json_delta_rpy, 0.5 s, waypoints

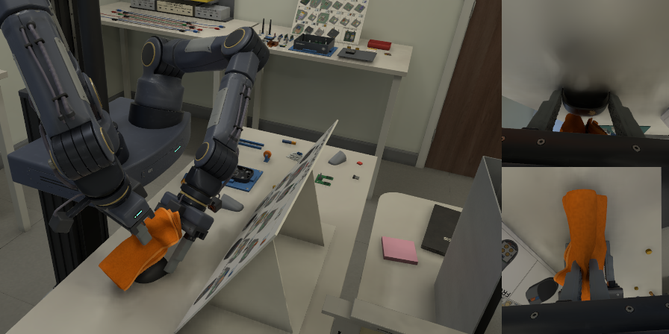R 349 -379 900, 14 38 -91, -95 32 0, 9. L 359 -339 818, -23 -63 -74, 94 -35 0, 60. Base. Camera 725 -910 1413, -28 83 -49, 93 36 7

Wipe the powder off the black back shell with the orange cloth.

{"right": {"position": {"x": -1.0, "y": 10.8, "z": -52.5}, "rotation": {"roll": 0.7, "pitch": 0.0, "yaw": -0.3}, "grip": 0.04}, "left": {"position": {"x": 0.2, "y": -0.6, "z": 0.1}, "rotation": {"roll": 0.0, "pitch": 0.2, "yaw": 0.4}, "grip": 0.49}, "base": {"forward": 0.2, "left": -0.1, "turn_left": 0.0}}
